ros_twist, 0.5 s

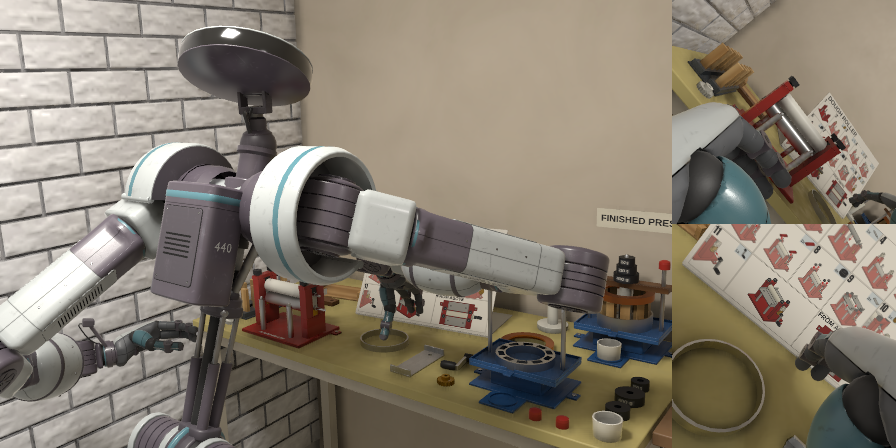R 504 -27 85, 3 -6 -100, 98 19 2, 119, tips 21 -36 140, 30 151 139, 6 151 140. L 135 369 82, 46 -89 -4, -89 -46 -3, 60, tips 21 -18 153, 30 -98 155, 6 -98 155. Base. Camera -765 -930 675, 74 64 -20, 65 -76 -5

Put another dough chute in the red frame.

right_twist: {linear: {x: -0.028, y: -0.080, z: -0.070}, angular: {x: -0.01, y: -0.01, z: -0.34}}
right_gripper: {position: 0.119}
right_thumb: {thumb_x: 0.000, thumb_y: 0.000, thumb_z: 0.000}
right_index: {index_x: 0.000, index_y: 0.000, index_z: 0.000}
right_middle: {middle_x: 0.000, middle_y: 0.000, middle_z: 0.000}
left_twist: {linear: {x: 0.000, y: 0.000, z: 0.000}, angular: {x: 0.00, y: 0.00, z: 0.00}}
left_gripper: {position: 0.060}
left_thumb: {thumb_x: 0.000, thumb_y: 0.000, thumb_z: 0.000}
left_index: {index_x: 0.000, index_y: 0.000, index_z: 0.000}
left_middle: {middle_x: 0.000, middle_y: 0.000, middle_z: 0.000}
cmd_vel: {linear: {x: 0.000, y: 0.000}, angular: {z: 0.000}}
